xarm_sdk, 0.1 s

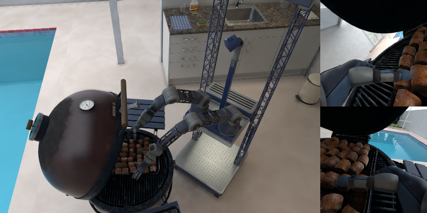R 698 -420 366, 48 36 -80, 37 -91 -19, 71, tips 72 -4 86, 18 80 105, 3 80 106, -10 68 102. L 911 -187 381, 32 -22 -92, -95 -15 -29, 73, tips 72 5 85, 19 -84 105, 5 -78 107, -12 -74 105. Camera 1501 472 2016, -53 -42 -74, -62 79 0
right.set_servo_cartesian([698.4, -419.9, 365.6, -166.9, -34.8, 14.4])
right.set_gripper_position(750)
right.move_thumb(71.7, -3.8, 86.2)
right.move_index(17.8, 80.0, 104.5)
right.move_middle(3.2, 79.8, 105.6)
right.move_ring(-10.5, 68.4, 102.3)
left.set_servo_cartesian([911.1, -187.4, 381.4, -162.6, -14.9, -85.7])
left.set_gripper_position(772)
left.move_thumb(72.3, 5.2, 85.2)
left.move_index(19.1, -83.6, 105.4)
left.move_middle(4.7, -77.6, 106.9)
left.move_ring(-11.8, -74.2, 105.1)

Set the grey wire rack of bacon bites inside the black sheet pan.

right.set_servo_cartesian([700.9, -405.7, 412.5, -168.1, -35.2, 16.1])
right.set_gripper_position(605)
right.move_thumb(12.2, 1.3, 104.8)
right.move_index(17.8, 72.0, 105.5)
right.move_middle(3.3, 69.8, 105.6)
right.move_ring(-10.7, 70.0, 102.0)
left.set_servo_cartesian([909.7, -158.8, 418.3, -162.6, -14.9, -83.7])
left.set_gripper_position(850)
left.move_thumb(15.4, 11.0, 102.8)
left.move_index(17.9, -89.1, 103.8)
left.move_middle(3.7, -89.6, 104.9)
left.move_ring(-10.8, -90.2, 102.1)
